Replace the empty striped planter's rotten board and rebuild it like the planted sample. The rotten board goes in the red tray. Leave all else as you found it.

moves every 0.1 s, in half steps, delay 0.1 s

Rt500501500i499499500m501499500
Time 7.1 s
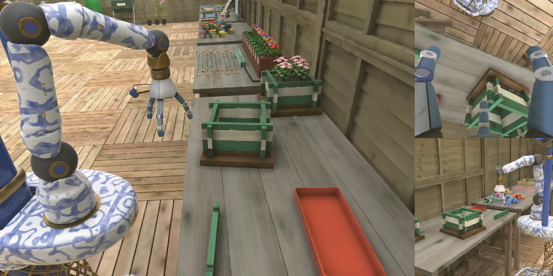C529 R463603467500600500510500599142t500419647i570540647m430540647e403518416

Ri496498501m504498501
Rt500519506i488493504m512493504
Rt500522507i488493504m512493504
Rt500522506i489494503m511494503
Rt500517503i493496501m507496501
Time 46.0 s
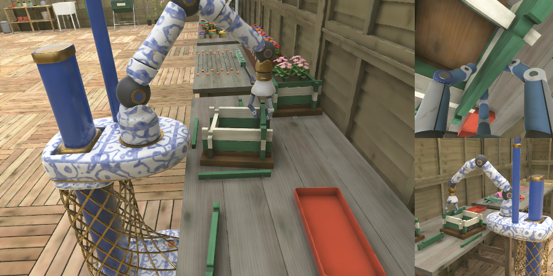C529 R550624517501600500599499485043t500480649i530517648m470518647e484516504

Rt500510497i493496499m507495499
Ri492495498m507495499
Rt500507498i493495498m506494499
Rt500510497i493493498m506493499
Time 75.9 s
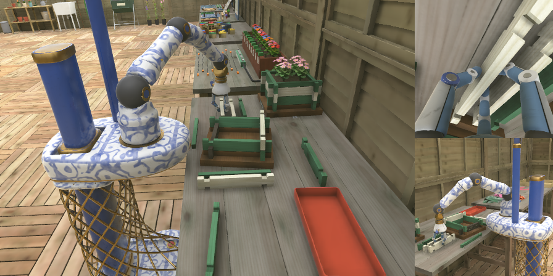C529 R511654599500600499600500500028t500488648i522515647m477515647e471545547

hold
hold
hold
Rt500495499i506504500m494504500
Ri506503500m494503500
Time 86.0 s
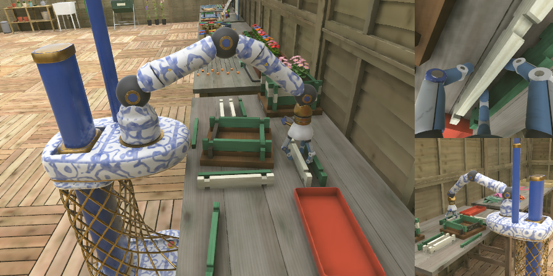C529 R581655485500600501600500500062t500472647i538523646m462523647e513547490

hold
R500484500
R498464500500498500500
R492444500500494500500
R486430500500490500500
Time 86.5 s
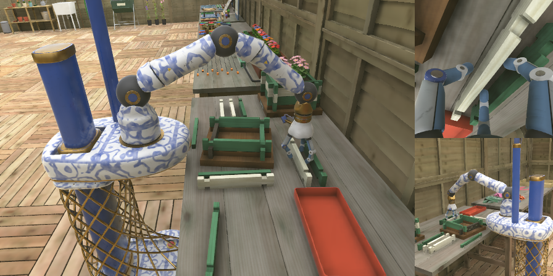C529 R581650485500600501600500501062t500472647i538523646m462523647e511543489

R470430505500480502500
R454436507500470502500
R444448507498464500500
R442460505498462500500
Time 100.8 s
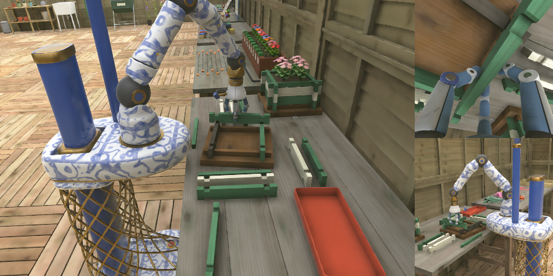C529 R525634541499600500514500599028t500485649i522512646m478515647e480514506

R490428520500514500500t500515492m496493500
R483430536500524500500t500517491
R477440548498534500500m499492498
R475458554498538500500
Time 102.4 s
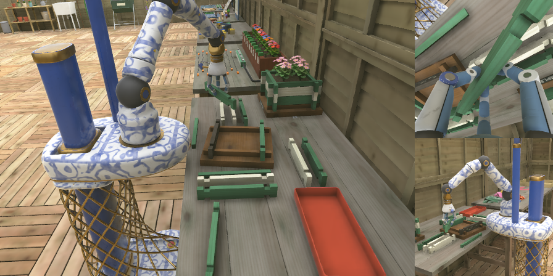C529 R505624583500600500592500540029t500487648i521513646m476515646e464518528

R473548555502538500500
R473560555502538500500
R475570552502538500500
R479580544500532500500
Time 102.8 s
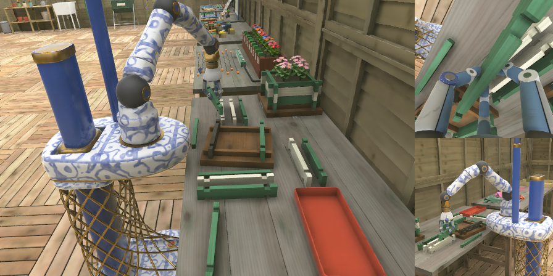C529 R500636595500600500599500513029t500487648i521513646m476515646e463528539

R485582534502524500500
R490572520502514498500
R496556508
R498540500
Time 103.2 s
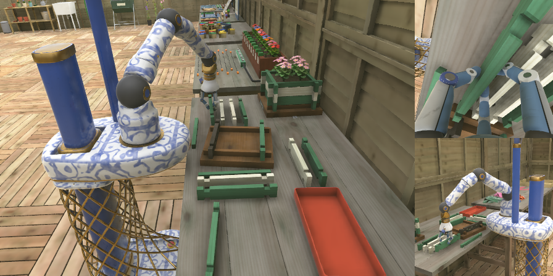C529 R497651600500600500600500501029t500487648i521513646m476515646e463538546

R500526500
R500512500
hold
hold
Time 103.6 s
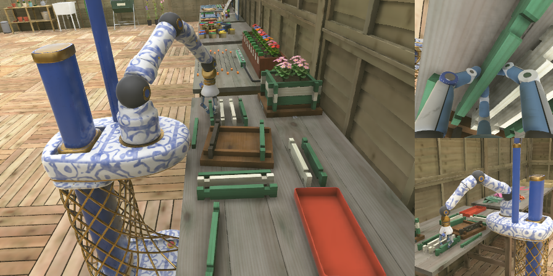C529 R497655600500600500600500501029t500487647i521514646m476515646e464540547

R500500498t500495499i506503500m494504500
hold
Rt500495499m493504501
Rt500495498i506503500m493504500
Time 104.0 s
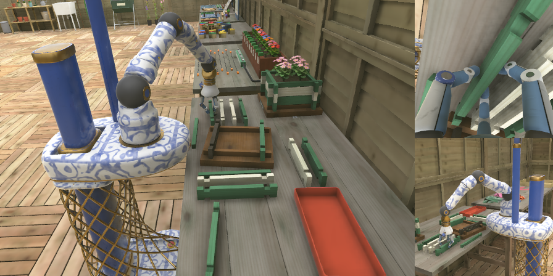C529 R497655600500600500600500502039t500482646i526516646m470518646e464540547

Rt500494499i507504500m493504500
Rt500492501i508504501m493503500
Rt500492502i508504501m495502500
Ri507503500
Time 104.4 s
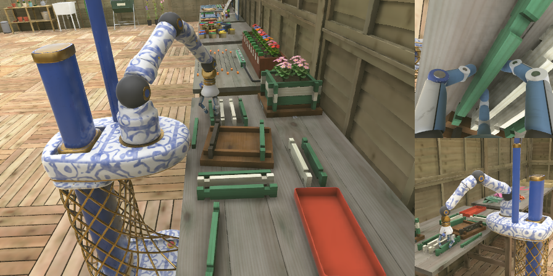C529 R497655600500600500600500502056t500474647i534520647m463522647e464540547

Rt500497500i505502500
Rm499500500
Rm499500500
hold
R500496500
R500482500
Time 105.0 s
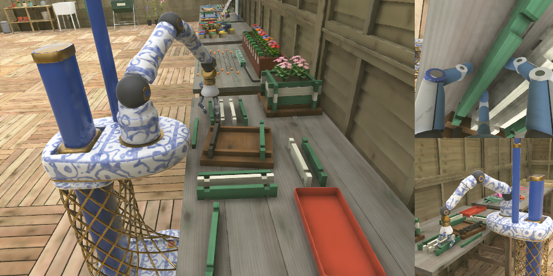C529 R497655600500600500600500502062t500471647i539522647m462522647e464540547

R500468498
R500458492500502500500
R502456482
R503456458500502500500
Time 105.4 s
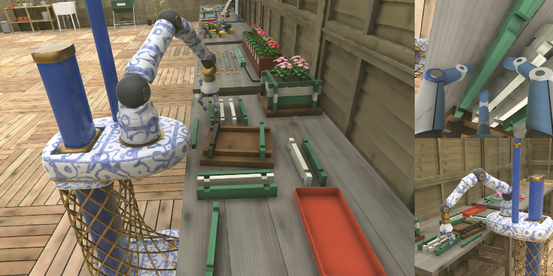C529 R497647598500600501600500501062t500471647i539522647m461522647e462534544

R505460434500504500500
R506464412498506502500
R506468400498506502500
R508474394498506500500
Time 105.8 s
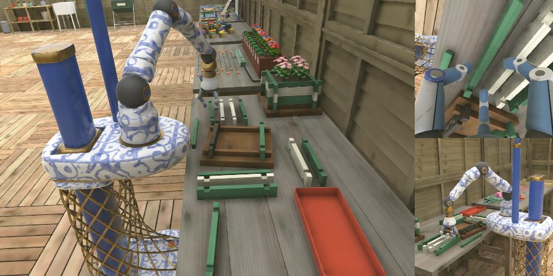C529 R498640584500600501600500498062t500471647i539522647m461522647e462522534

R508478394498506500500
R506482392498506502500
R506486392498506502500
R506488392498506500500
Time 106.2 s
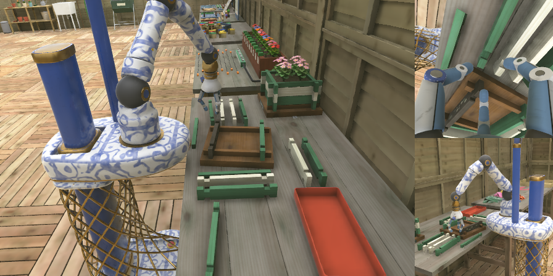C529 R500636559500600501600500493062t500471647i539522647m461522647e462512521

R508490392498506500500
R508494392498508500500
R508498394498508502500
R506502406
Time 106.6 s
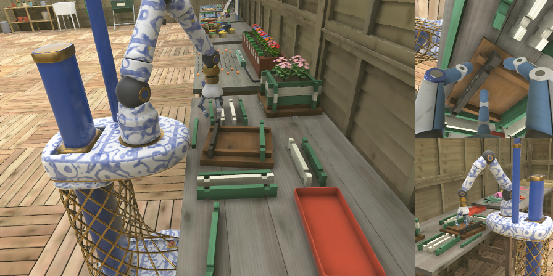C529 R501634539500600501599500489062t500471647i539522647m461522647e462506509

R504508420498504500500
R503514442498504500500
R503516464
R502510484
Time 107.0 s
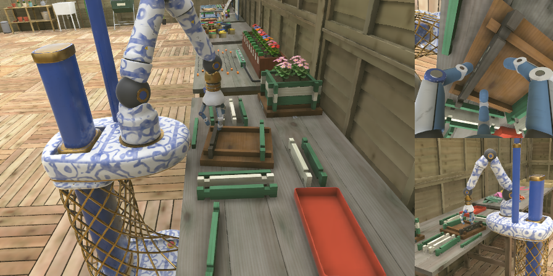C529 R502637523499600500599501486062t500471647i539522647m461522647e465505505

R500504496
hold
hold
R500512498e502506512
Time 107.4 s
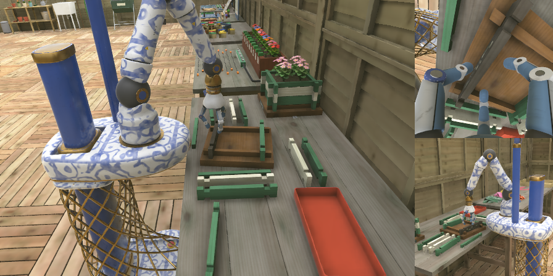C529 R502638523499600500599501486062t500471647i539522647m461522647e465505505

R500524498500500498500
R500534500
R498538500
R496534500
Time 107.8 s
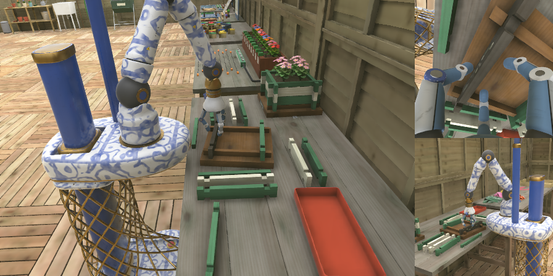C529 R502643523500600500599500486062t500471647i539522647m461522647e469509509

R494526500
hold
R498504500
hold
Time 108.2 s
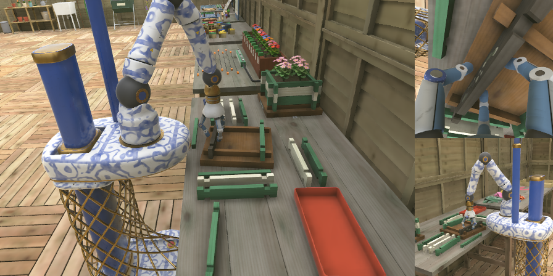C529 R502647523500600500599500486062t500471647i539522647m461522647e471511510

hold
Rt500506501i493496500m507496500
Rt500505502i494497501m506496501
Rt500505502i494497501
Rt500505501i494497500m506496500
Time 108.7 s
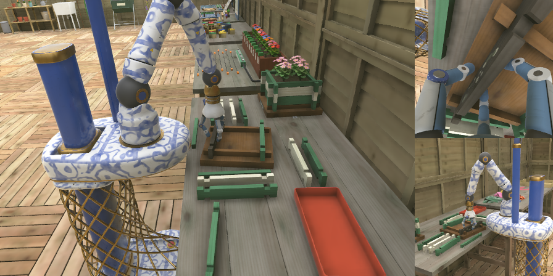C529 R501648523500600500599500486052t500476648i534520647m466520647e471511510

Rt500507500i493496500m507496500
Rt500508499i493496499m507496499
Rt500509498i493496499m507496499
Rt500508498i493495499m507495499
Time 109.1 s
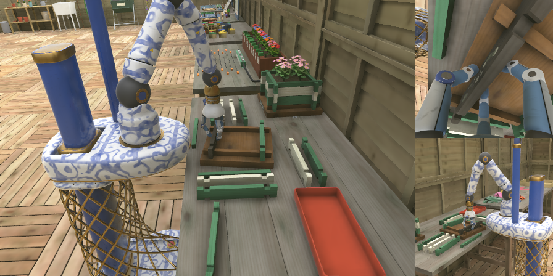C529 R502648523500600500599500486038t500483648i527517647m472517647e471511510

Ri494495499m506495499
Rt500508498i495494499m505494499
Rt500510497i495492498m505492498
Rt500511496i496490498m504490498
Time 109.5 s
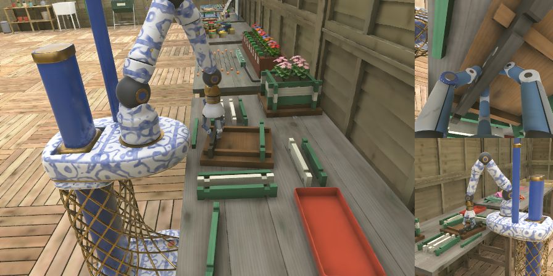C529 R502647523500600500599500486029t500487648i523515647m477515647e471511510

R498498500t500513495i496489498m504489498
R498486500
R498470500
R500458498
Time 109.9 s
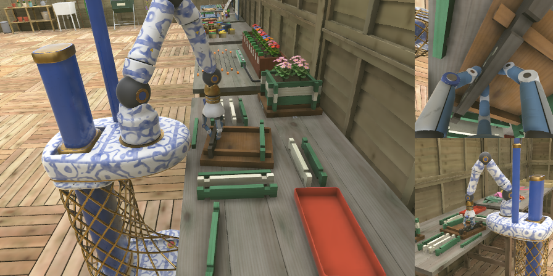C529 R501645523500600500599500486029t500487649i523514647m477515647e469509509

R504454494
R514450480t500505496i501498498m500498498
R525448462i502498499m498498499
R539454439t500506495i503498498m497497498
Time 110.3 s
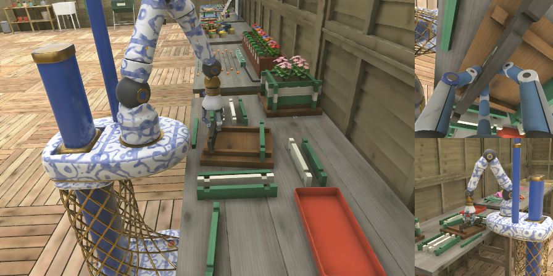C529 R503636520500600500599500486029t500486649i523515647m477515647e463504502

R549462421500498500500t500511493i502496498m498495498
R554472411t500514493i501494499m499493499
R556482407498496500500t500513494i499492500m501491499
R556488407
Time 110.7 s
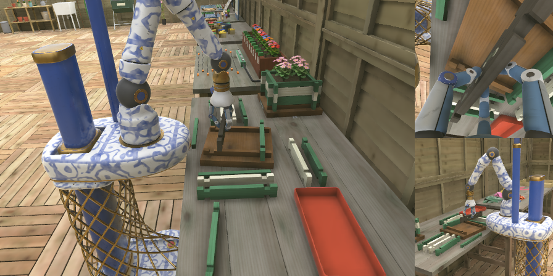C529 R515628501500600501599500488031t500487647i524516646m476515646e464502494

R558492405498498500500
R558496405500498500500
R556500405t500506499i498496499m502497500
R556502405498498500500t500506500i497495499m504496500
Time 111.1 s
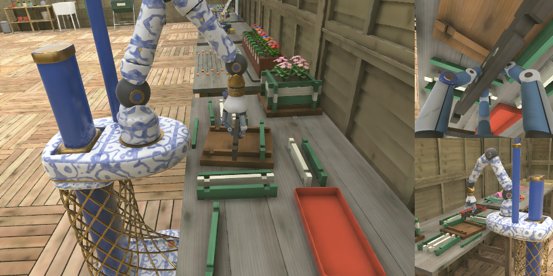C529 R525627484500600501599500489030t500487647i524515647m476515646e473505488

R556502407498496500500i496493499m504495501
R556504407t500509498i495491498m504493499
R556506407t500513494i495490497m504492498
R558508405500498498500t500516492m502492498
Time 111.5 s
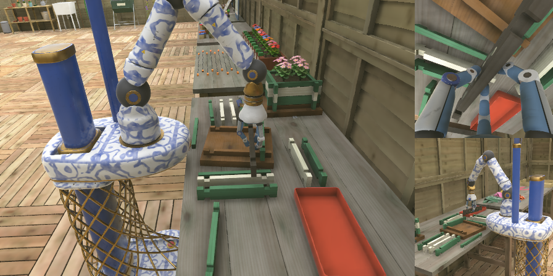C529 R537628464499600500600501491029t500486650i522513647m477515648e483510481

R556508405e551538465
R556510405498498498500t500505496i501500500m499498498
R556510409498498498500t500505496i502499500m497498499
R556512407498496498500t500507495i503498499m495497498
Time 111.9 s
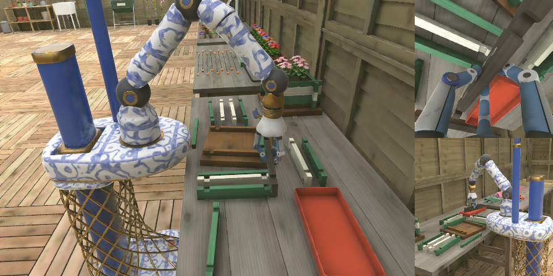C529 R549630445500600500600500493029t500486648i522515647m477515647e494519473

R556514405t500511493i503496499m496495498
R556516407t500514493i503493499m498493498
R556518409500498498500i501492499m502491499
R556520409
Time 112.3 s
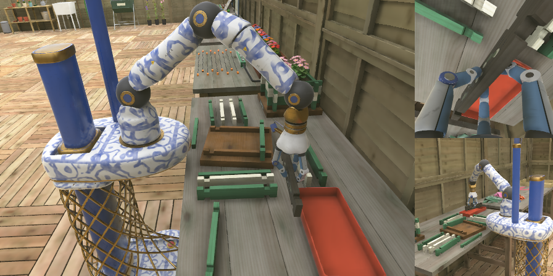C529 R561633425499600500600501494032t500488646i524516646m474516646e504532461

R556520411500498498500
R551522421498498498500
R543522433498498498500
R531522451
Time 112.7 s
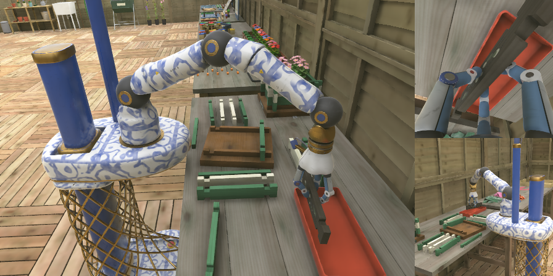C529 R572637407499600501600501496031t500488647i524516646m475515647e510550449

R519520470
R510512486
hold
hold
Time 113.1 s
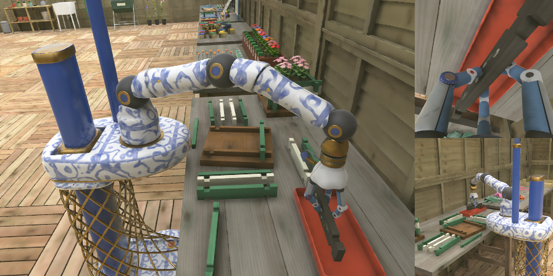C529 R576641402500600500600500496031t500488647i524516646m475515647e511557445

hold
R506512504500498500500
R510528506
R508542504
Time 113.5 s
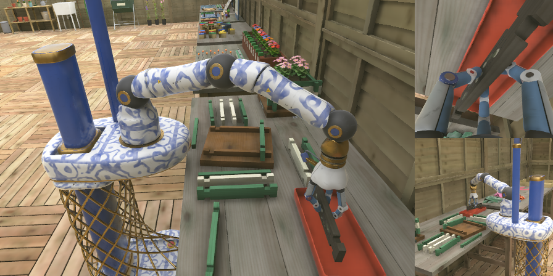C529 R577643402500600500600500497031t500488647i524516646m475515647e511559445

R502544502
R500536500
R500528500
R500518500
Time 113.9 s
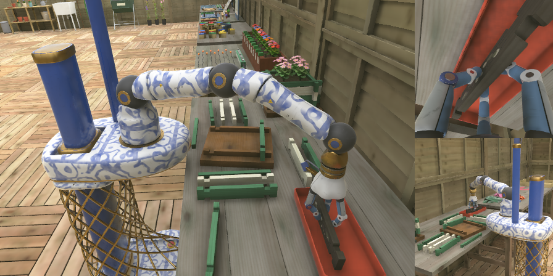C529 R577651402500600500600500497031t500488647i524516646m475515647e512564444

R500514500
R500508500
hold
hold
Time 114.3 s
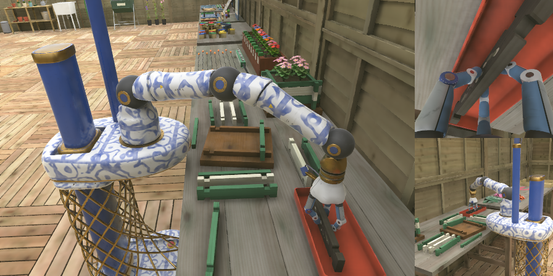C529 R577654402500600500600500497031t500488647i525516647m475515647e513565444

Rt500495499i506504500m494504500
hold
Rt500495499i506504500m493504500
Rt500495498i507504500m493504500
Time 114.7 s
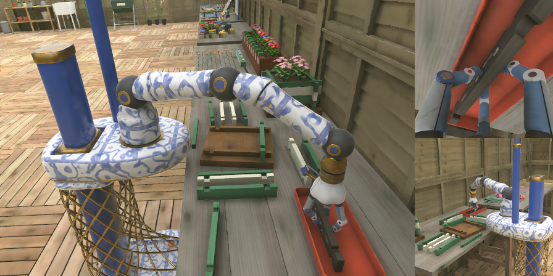C529 R577653402500600500600500497044t500483646i531520647m469519647e512565444

Rt500493500i507503500m493504500
Rt500491501i508503500m493503500
Rt500491502
Ri503501500
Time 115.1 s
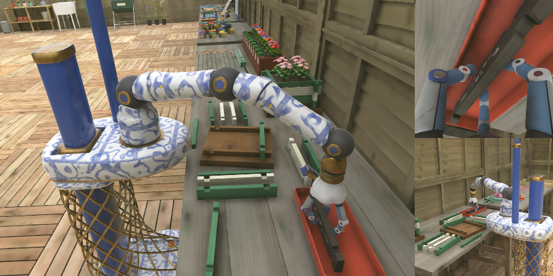C529 R577653402500600500600500497059t500474646i538523647m462522647e512565444

Ri501500500
Rt500499500
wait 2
R500484500
R498466500
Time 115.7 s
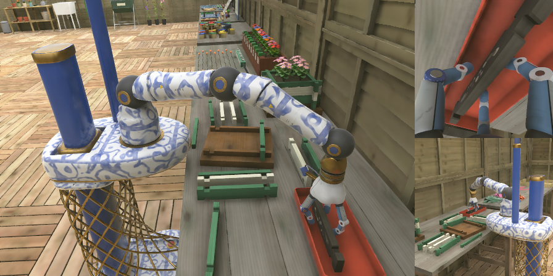C529 R577653402500600500600500497063t500471646i539523647m461522647e512565444

R490456500
R478458498
R456462493
R432466489500502500500
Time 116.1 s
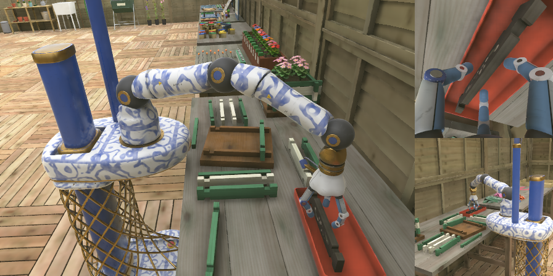C529 R573644402500600500600500497063t500471646i539523647m461522647e510554445

R408472488
R396480486500504502500e462418513
R392486484
R392490484500504502500
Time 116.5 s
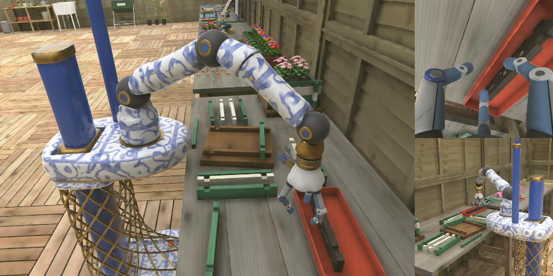C529 R555640399501600500600499495063t500471646i539523647m461522647e502536447

R388494484
R390496484500502502500
R390500486500502502500
R390502484500504502500
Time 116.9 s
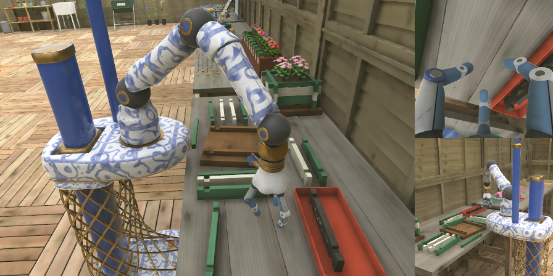C529 R529639396501600499600499493063t500471646i539523647m461522647e491525446

R390506484
R394510484
R404514486502502502500
R418516488
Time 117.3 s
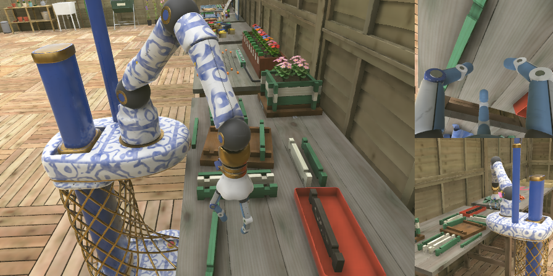C529 R507641392501600500600499491063t500471646i539523647m461522647e482519441

R442518491500502502500
R464520497
R484514498
hold
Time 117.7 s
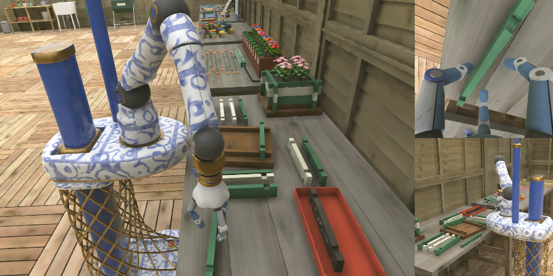C529 R498645391500600500600500491063t500471646i539523647m461522647e479519438

hold
hold
R508502502
R516508504500502500500
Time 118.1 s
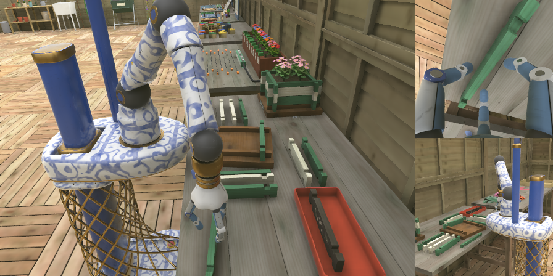C529 R499645391500600500600500491063t500471646i539523647m461522647e480520438

R514514504
R506518502
R498526502
R496534502
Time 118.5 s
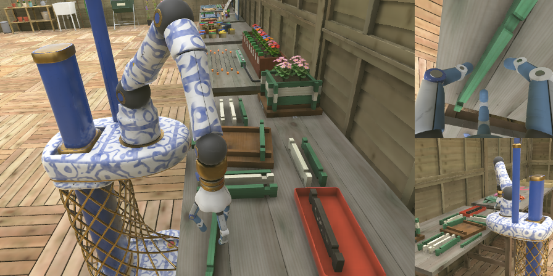C529 R501650392500600500599500490063t500471646i539523647m461522647e482522437

R496534500
R494526500
R496514500
hold
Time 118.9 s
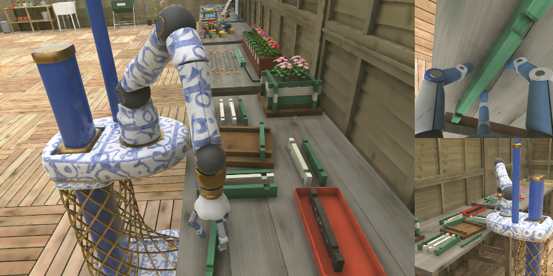C529 R500655392500600500599500490063t500471646i539523647m461522647e483525434

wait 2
Rt500505502i494496501m506496501
hold
Rt500505501i494496500m507496500
Rt500506501i493496500m507496500
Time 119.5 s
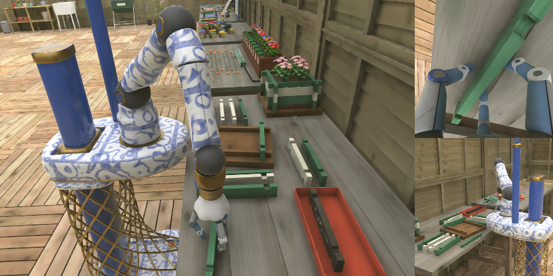C529 R500655392500600500599500490053t500475648i534520648m466519648e483525434

Rt500507500i493496499m507496499
Rt500507500i493496500m507496500
Rt500509498i493496499m507496499
Rt500508498
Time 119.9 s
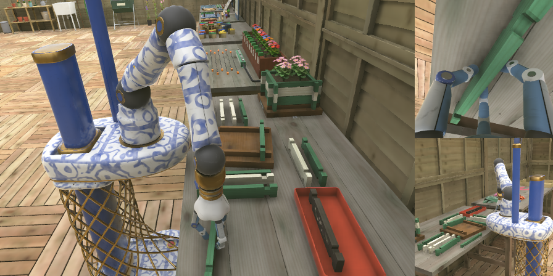C529 R500655392500600500599500490037t500483648i527516647m473515647e483525434

Rt500509497m504498499
Rt500510497i496496499m505496499
Rt500510497i495494499m506494498
Rt500511496i495492499m506492498
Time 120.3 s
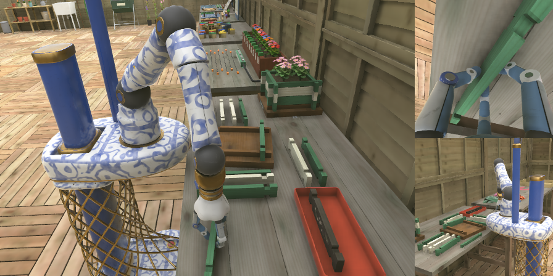C529 R500655392500600500599500490030t500487648i523516647m477516647e483525434

R500496502t500513495i496490499m505490498
R500482502t500515493i496489498m504489497
R500464506t500516491i497489497
R500446522e489464542
